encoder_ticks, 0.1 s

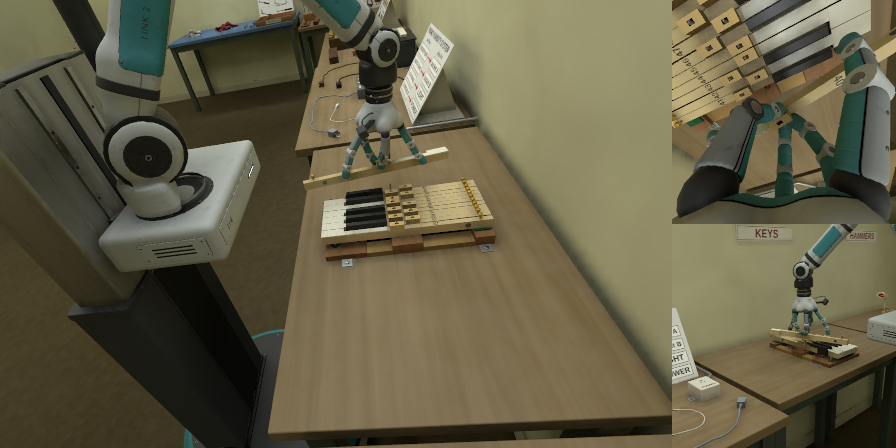R joints -28 21 117 2 45 -76, 449 215 119, -8 -1 -100, -21 98 1, 8, tips 0 -11 146, 89 -29 145, 6 11 145, -6 11 146, -95 -31 143. Torso joints 688. Base. Camera 426 -535 537, -12 78 -61, 98 1 -17
1731,2291,3384,2076,2564,1185,8,0,-11,146,89,-29,145,6,11,145,-6,11,146,-95,-31,143,688,0,0,2048

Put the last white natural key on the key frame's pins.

1769,2304,3364,2094,2569,1379,17,0,19,121,89,-29,145,-6,-12,125,6,-15,126,-100,-32,139,688,0,0,2048
